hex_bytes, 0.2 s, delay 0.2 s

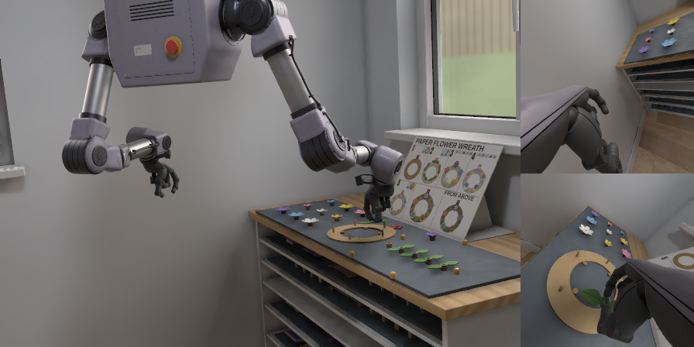R 308 459 1793, 0 100 0, -9 0 100, 6, tips 15 30 108, 22 58 110, 5 44 67, -12 41 60, -27 39 55. L -330 364 1962, 0 100 0, -30 0 -95, 33, tips 15 -14 111, 24 -79 112, 5 -44 74, -11 -40 66, -27 -38 59. Base. Camera 519, -1 16 99, 100 7 0

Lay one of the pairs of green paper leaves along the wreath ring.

873A4E8017F87EB8B2FFF80880D8078007E67F78008017F380080D7F2800800800800800800800800800A83800800800800800800800800800800800800800800800800800800
